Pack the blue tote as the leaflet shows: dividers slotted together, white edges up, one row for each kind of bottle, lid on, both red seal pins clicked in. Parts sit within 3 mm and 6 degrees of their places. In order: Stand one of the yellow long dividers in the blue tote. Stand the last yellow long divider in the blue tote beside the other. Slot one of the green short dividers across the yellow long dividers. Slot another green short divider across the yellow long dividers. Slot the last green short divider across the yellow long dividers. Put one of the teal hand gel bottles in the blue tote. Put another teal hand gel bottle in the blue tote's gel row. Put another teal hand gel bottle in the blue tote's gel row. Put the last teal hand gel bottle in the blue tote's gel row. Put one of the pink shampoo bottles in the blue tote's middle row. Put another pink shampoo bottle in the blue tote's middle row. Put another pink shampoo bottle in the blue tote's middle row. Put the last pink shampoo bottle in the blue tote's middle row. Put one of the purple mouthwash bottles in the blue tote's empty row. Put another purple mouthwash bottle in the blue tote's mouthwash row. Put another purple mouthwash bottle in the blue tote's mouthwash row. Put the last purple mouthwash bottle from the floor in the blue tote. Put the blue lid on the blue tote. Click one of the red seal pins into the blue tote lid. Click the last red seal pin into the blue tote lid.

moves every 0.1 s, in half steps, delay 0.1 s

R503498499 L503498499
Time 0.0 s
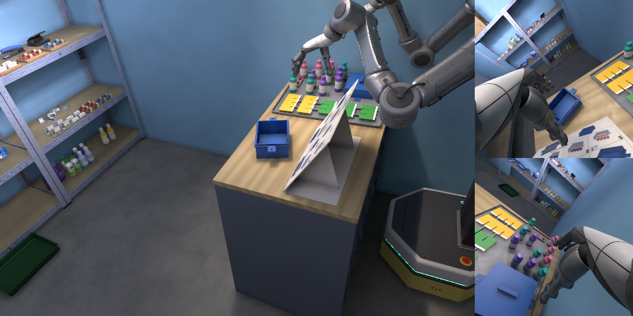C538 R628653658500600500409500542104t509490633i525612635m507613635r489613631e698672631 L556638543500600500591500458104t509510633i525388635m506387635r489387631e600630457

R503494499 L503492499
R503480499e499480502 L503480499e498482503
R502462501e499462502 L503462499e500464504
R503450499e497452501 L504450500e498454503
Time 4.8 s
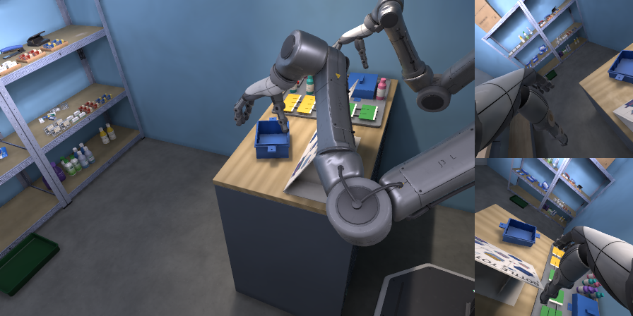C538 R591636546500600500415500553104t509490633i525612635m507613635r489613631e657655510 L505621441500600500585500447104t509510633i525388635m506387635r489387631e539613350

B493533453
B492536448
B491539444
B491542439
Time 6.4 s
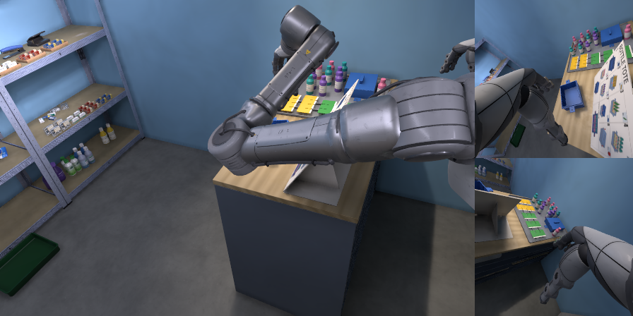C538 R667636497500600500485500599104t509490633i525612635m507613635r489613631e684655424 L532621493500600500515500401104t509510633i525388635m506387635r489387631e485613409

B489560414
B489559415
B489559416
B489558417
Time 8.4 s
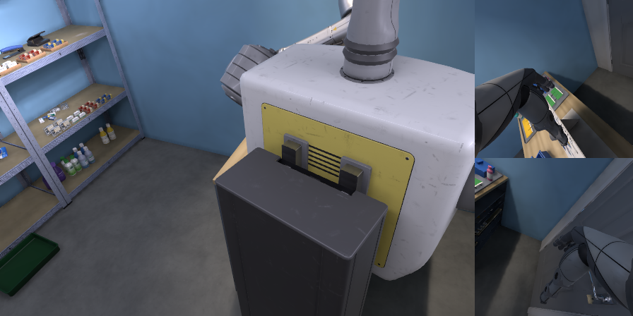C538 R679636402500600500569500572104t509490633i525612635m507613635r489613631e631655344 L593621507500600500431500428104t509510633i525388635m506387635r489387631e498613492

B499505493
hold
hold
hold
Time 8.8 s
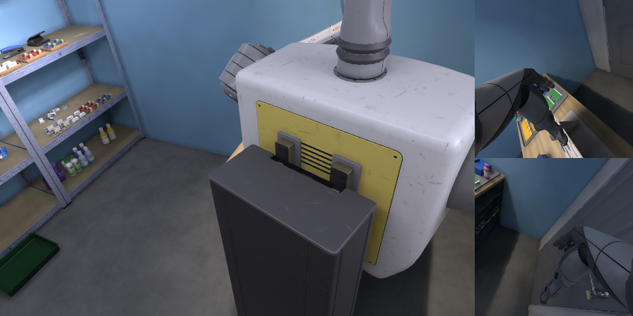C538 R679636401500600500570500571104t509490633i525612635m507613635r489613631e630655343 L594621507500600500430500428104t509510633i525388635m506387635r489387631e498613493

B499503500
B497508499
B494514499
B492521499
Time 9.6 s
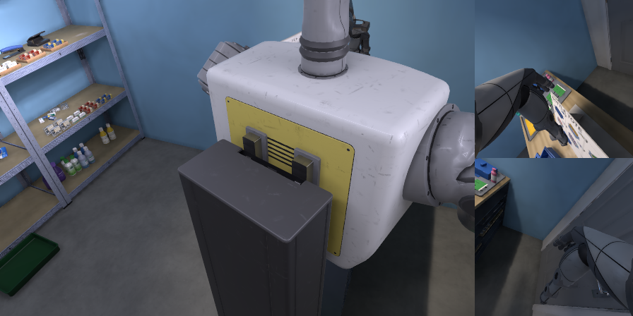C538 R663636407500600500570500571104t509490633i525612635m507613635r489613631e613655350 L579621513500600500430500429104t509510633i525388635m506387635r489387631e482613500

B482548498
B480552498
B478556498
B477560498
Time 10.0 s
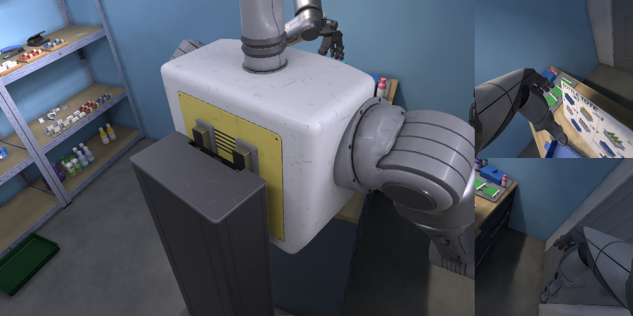C538 R641636416500600500571500571104t509490633i525612635m507613635r489613631e591655359 L558621522500600500429500429104t509510633i525388635m506387635r489387631e462613510

B476563497
B475565497
B474567498
B474568498
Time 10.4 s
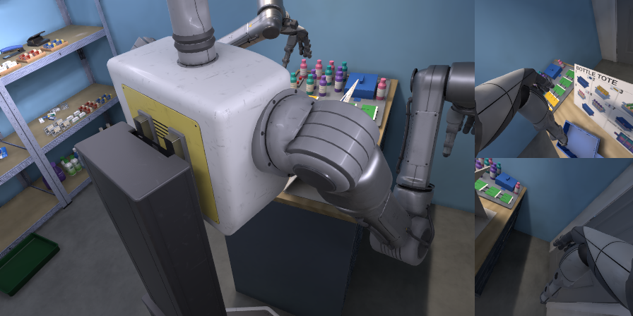C538 R614636427500600500571500570104t509490633i525612635m507613635r489613631e564655370 L532621534500600500429500430104t509510633i525388635m506387635r489387631e436613522

B473568497
B473568497
B474568497
B475567497
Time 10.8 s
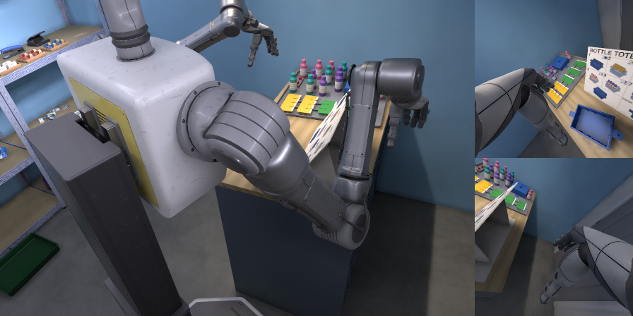C538 R586636438500600500572500569104t509490633i525612635m507613635r489613631e535655382 L504621547500600500428500430104t509510633i525388635m506387635r489387631e408613536

B475565498
B475563498
B477560497
B478556497
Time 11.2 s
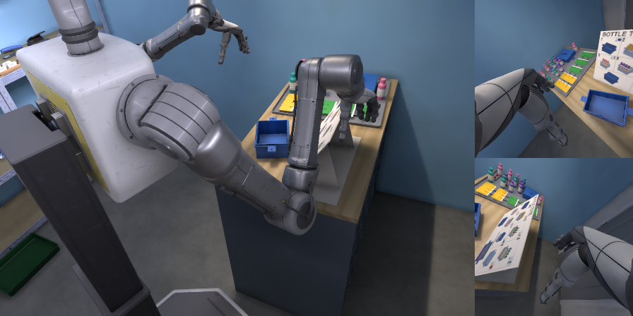C538 R559636450500600500572500569104t509490633i525612635m507613635r489613631e509655394 L478621559500600499428500431104t509510633i525388635m506387635r489387631e383613548

B480552498
B481548499
B483543499
B485538498
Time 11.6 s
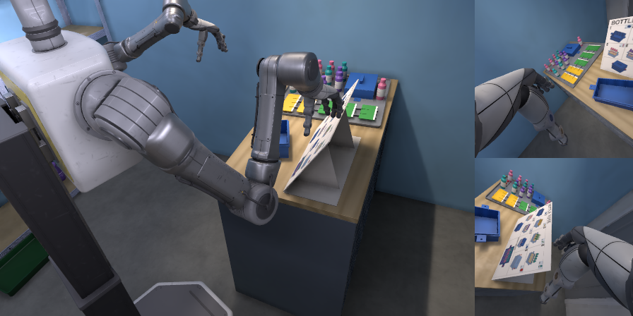C538 R539636459500600500573500569104t509490633i525612635m507613635r489613631e488655403 L459621568500600499427500431104t509510633i525388635m506387635r489387631e363613558

B488533498
B490527499
B492521499
B494515499
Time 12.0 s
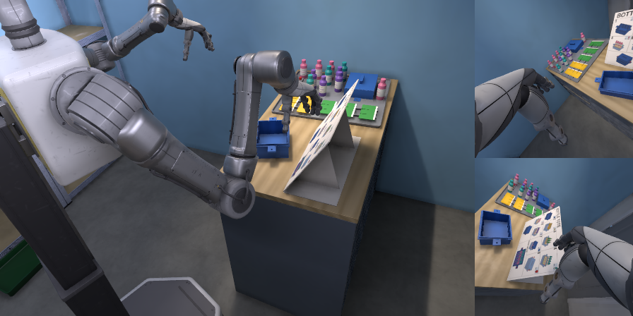C538 R528636464500600500573500568104t509490633i525612635m507613635r489613631e476655408 L448621573500600499427500432104t509510633i525388635m506387635r489387631e352613564

B497509500
B499504500
B500503497
B501507492
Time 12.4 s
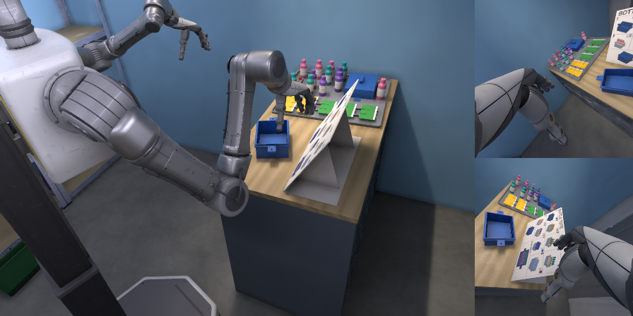C538 R526636464500600500573500568104t509490633i525612635m507613635r489613631e474655409 L446621574500600500427500432104t509510633i525388635m506387635r489387631e350613565

B503513486
B504519482
B504524478
B505528473
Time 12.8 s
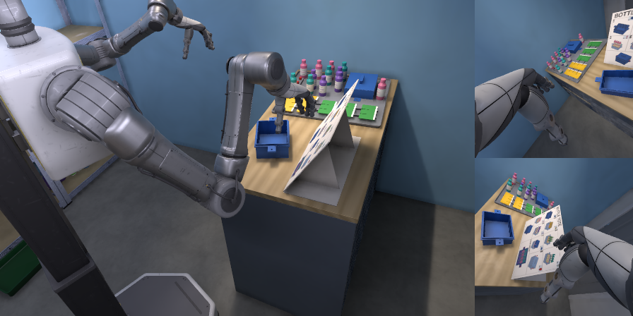C538 R524636463500600500577500564104t509490633i525612635m507613635r489613631e469655410 L450621576500600500423500436104t509510633i525388635m506387635r489387631e353613573

B506533468
B507537464
B508541460
B509545456
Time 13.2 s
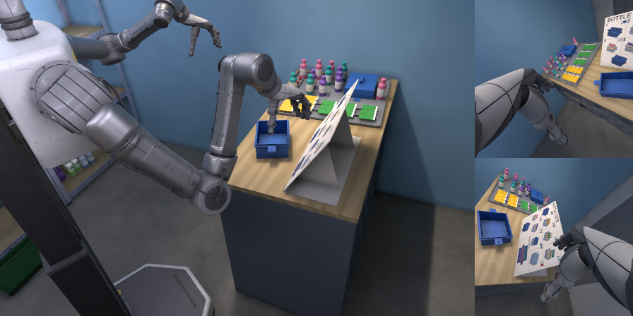C538 R519636460500600500583500556104t509490633i525612635m507613635r489613631e459655414 L458621581500600500417500444104t509510633i525388635m506387635r489387631e362613587

B510549452
B511553448
B512556445
B513559443
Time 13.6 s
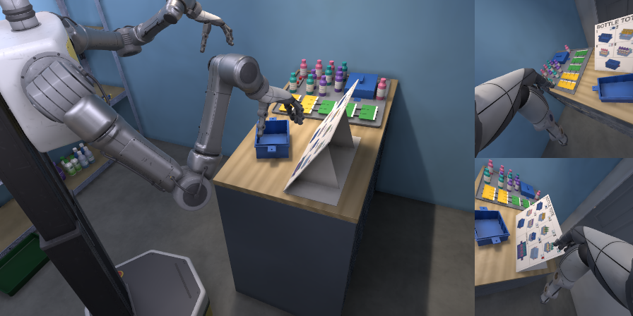C538 R512636457500600500591500542104t509490633i525612635m507613635r489613631e446655420 L470621586500600500409500458104t509510633i525388635m506387635r489387631e376613607

B513562440
B514564438
B515566436
B515568434
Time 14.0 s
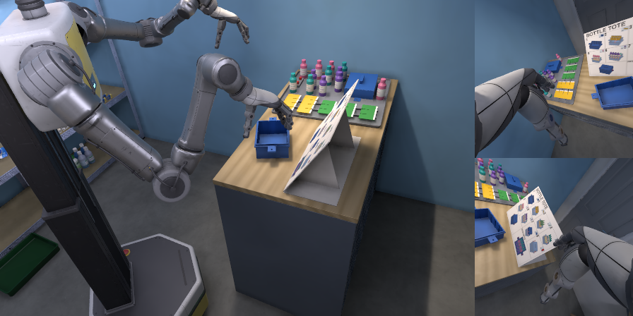C538 R503636455500600500597500525104t509490633i525612635m507613635r489613631e432655431 L486621589500600500403500475104t509510633i525388635m506387635r489387631e397613627

B515569433
B516571432
B516571431
B516571430
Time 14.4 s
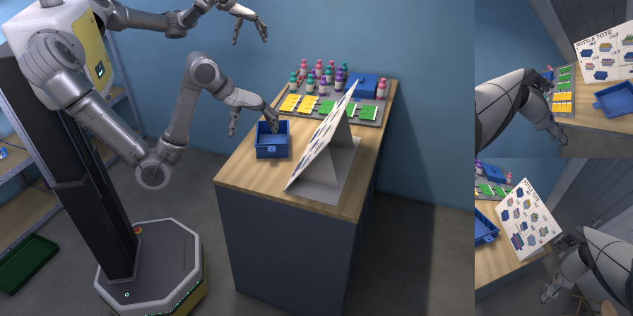C538 R493636455500600500600500504104t509490633i525612635m507613635r489613631e418655446 L504621590500600500400500495104t509510633i525388635m506387635r489387631e425613645

B516571430
B516571431
B516570432
B515569433
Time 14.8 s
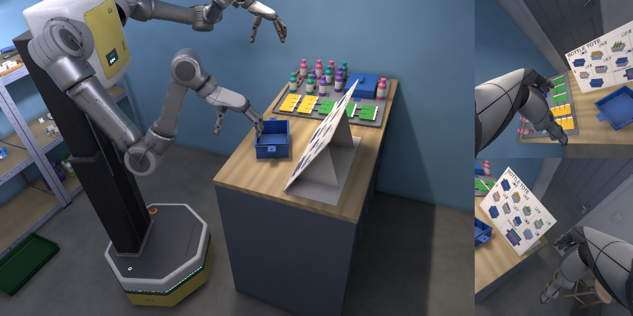C538 R483636456500600500599500484104t509490633i525612635m507613635r489613631e408655463 L521621586500600500401500516104t509510633i525388635m506387635r489387631e455613657

B515568434
B515566436
B514563438
B513561441
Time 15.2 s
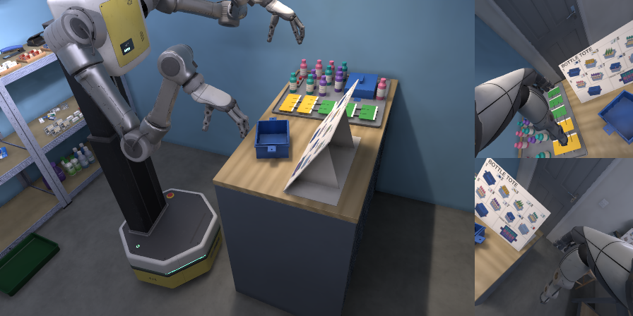C538 R475636460500600500594500465104t509490633i525612635m507613635r489613631e402655481 L537621580499600500406500535104t509510633i525388635m506387635r489387631e486613662

B513558443
B512556446
B511552449
B510549452
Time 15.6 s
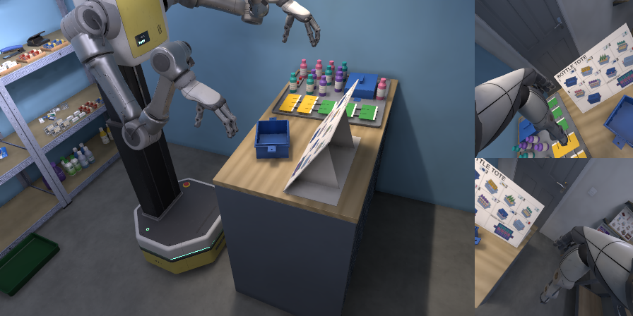C538 R468636464500600500587500450104t509490633i525612635m507613635r489613631e400655497 L549621572499600500413499550104t509510633i525388635m506387635r489387631e512613661

B509545457
B508541461
B507536464
B506532469
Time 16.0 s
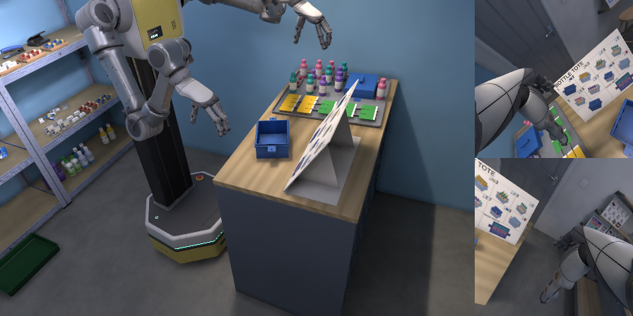C538 R463636468500600500580500440104t509490633i525612635m507613635r489613631e399655508 L557621565499600500420500560104t509510633i525388635m506387635r489387631e531613658

B505528474
B504523478
B503517482
B502512488
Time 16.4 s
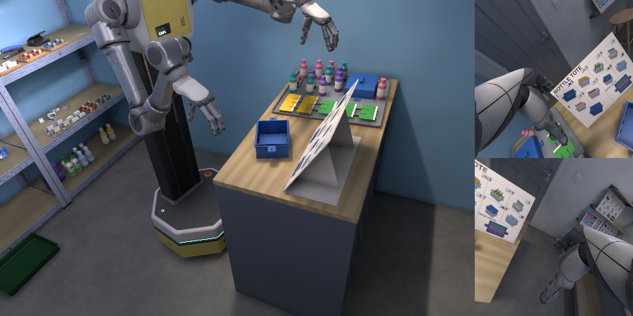C538 R461636470500600500576500435104t509490633i525612635m507613635r489613631e400655515 L561621561499600500424500565104t509510633i525388635m506387635r489387631e541613655

B501508493
hold
hold
hold
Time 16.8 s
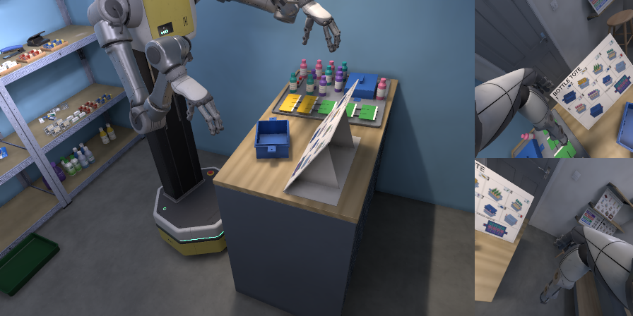C538 R460636471500600500575500434104t509490633i525612635m507613635r489613631e400655517 L562621560500600500425500566104t509510633i525388635m506387635r489387631e543613655

hold
hold
hold
R502494501
R515482502497498498500e501490482
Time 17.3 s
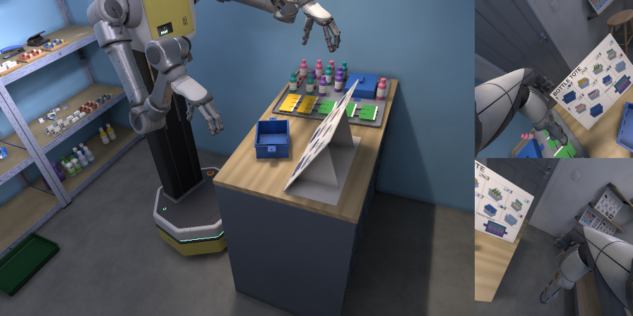C538 R460636470500600500575500434104t509490633i525612635m507613635r489613631e400655516 L562621560500600500425500566104t509510633i525388635m506387635r489387631e543613655

R536460505492492493500e500476461
R560438509488488489500e502458436
R579422520486486488500e501440418
R588416532486484488500e498420402
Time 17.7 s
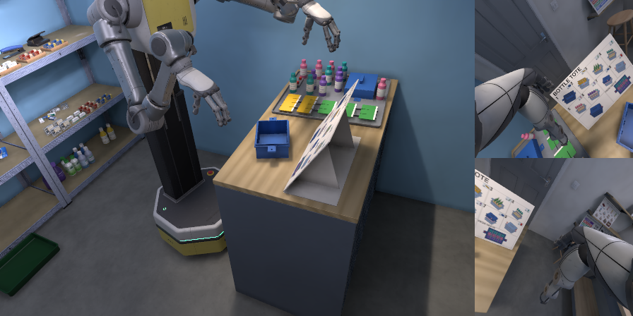C538 R471626472505600494578492439104t509490633i525612635m507613635r489613631e401646504 L562621560500600500425500566104t509510633i525388635m506387635r489387631e543613655

R585420542491482488500e492400394
R573434546495484493500e485384394
R555454545499488497500e478372402
R533474535505496503500e467366412
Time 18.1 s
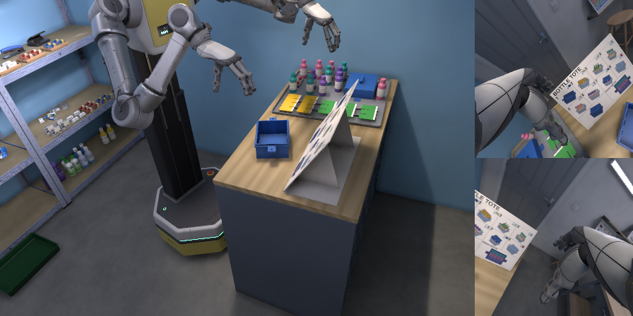C538 R488611480511599487584484449104t509490633i525612635m506613635r489613631e398622482 L562621560500600500425500566104t509510633i525388635m506387635r489387631e543613655

R510492519510504506500e458366425
R492502502514510508500e453370441
R477508487514516508500e453384457
R471508479514520508500e457402471
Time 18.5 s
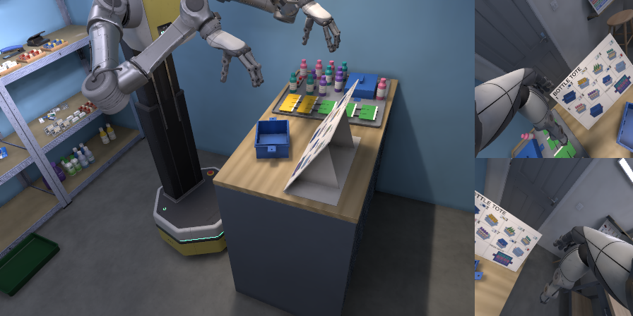C538 R490610483504600493583493444104t509490633i525612635m506613635r489613631e390594468 L562621560500600500425500566104t509510633i525388635m506387635r489387631e543613655

R470506480513520505500e460426482
R477502484510514503500e475448491
R486502492504508500500e484474496
Re500496500
